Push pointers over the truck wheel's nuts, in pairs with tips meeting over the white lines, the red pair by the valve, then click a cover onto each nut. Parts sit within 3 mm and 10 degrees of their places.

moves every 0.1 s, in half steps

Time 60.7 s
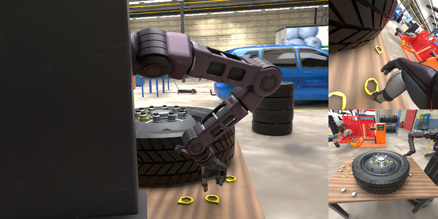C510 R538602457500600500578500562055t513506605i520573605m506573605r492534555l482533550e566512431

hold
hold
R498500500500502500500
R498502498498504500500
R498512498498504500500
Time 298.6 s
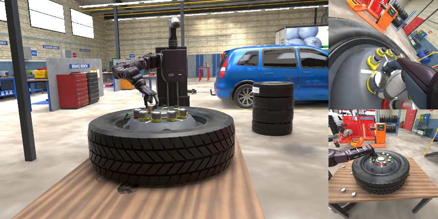C510 R481556594501600500589499454035t512515604i521563605m505561605r492536547l482535542e431510663

R502490502
R502490502t503526493i498486497m500488496r500500499
Rt503527493m500487496
Rt503530491i497484496m500486495
Rt503533489i497482495m500484494
R502494504t501518496i499491498m500492497
R502498504t500499500i501500500m499500500
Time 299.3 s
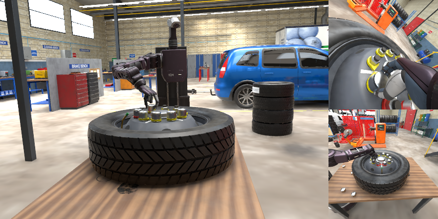C510 R481556594501600500589499454037t512514604i521564605m505562605r492536546l482535542e431510663

Rt500498500i501502500m500502500
Rt500496500i500504500m500504500
Rt501491500i500510500m500510500r500500501l500499501
R502500502i499508500m500510500r500499503l500499503
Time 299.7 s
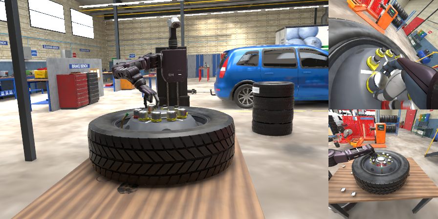C510 R481555595501600500589499454051t512507605i521571606m505569605r492536547l482535543e431510663

Rt501496500i499504500m500506500r500498506l500498505
Rr500499504
Rt500502500i499499500m501499500l500500502
R502498502r500500502l501500501
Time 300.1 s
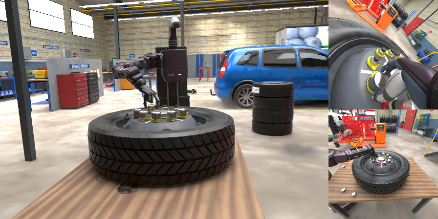C510 R481556594501600500589499454055t513506605i520573606m505573605r492535552l482533547e431510663

R502486502l501500501
R498472506
R484464522500496500500r500500502l500500501e476478514
R466468540500494500500l500500501
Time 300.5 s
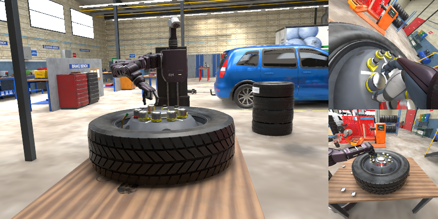C510 R479550597501600500590499456054t513506605i520573606m506572605r492534554l482533548e429508664

R447476561500490500500l500500502
R435488577500488500500t500497500i500502500m500503500r500499501
R427494585500484500500
R425498585500484500500i500502500
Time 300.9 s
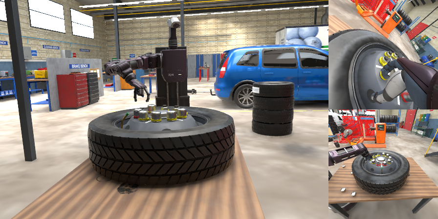C510 R465548612501600499593499464058t513504605i520574606m506575605r492534555l482533550e417505676

R427500583502482500500t500499500
R425502583502480500500
R425504585502478500500
R423506583502476500500
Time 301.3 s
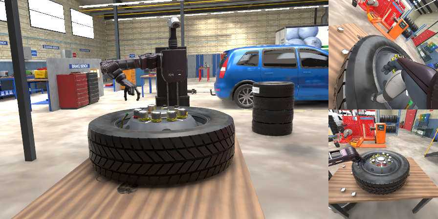C510 R450549628501600499597499477059t512503605i520575606m506575605r492534555l482533550e407503692

R423510583502474502500
R425516579502474502500
R431534575502476500500
R437552569500478500500
